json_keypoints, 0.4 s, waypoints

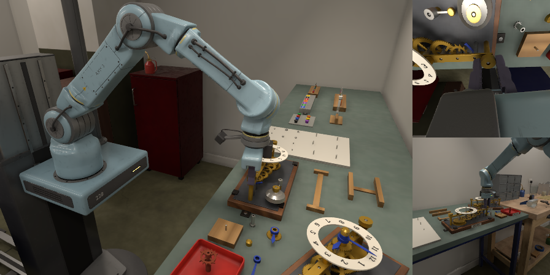R 641 52 95, 0 0 -100, 17 -99 0, 23. Base. Camera 781 -530 461, -39 83 -41, 91 42 0
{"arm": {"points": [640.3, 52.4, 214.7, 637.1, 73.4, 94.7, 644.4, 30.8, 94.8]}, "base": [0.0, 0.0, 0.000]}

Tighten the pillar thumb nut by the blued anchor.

{"arm": {"points": [650.8, 49.2, 215.7, 659.1, 55.5, 95.7, 644.7, 40.9, 95.7]}}
